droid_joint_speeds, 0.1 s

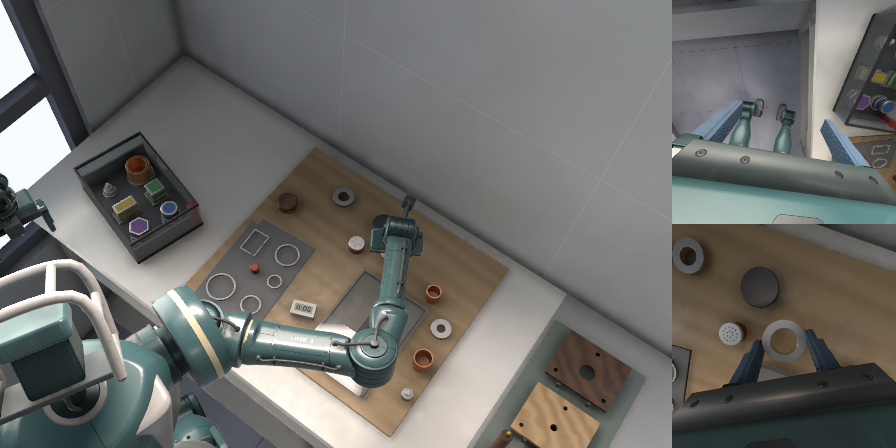R joints 88 138 -99 94 92 -61 -5, 76 -716 864, 24 -21 -95, -64 -77 1, 58. L joints 108 5 -91 75 -73 95 -109, 463 -42 1028, 0 0 -100, 0 -100 0, 110. Torso joints 335. Base. Camera -497 -93 2386, 40 -31 -86, -58 -81 3

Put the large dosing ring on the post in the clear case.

[-0.12, -0.11, 0.33, 0.51, -0.03, -0.29, 0.21, 0.51, 0.02, -0.01, 0.01, -0.02, 0.02, 0.02, 0.00, 0.00, -0.014, 0.000, 0.000, 0.00]
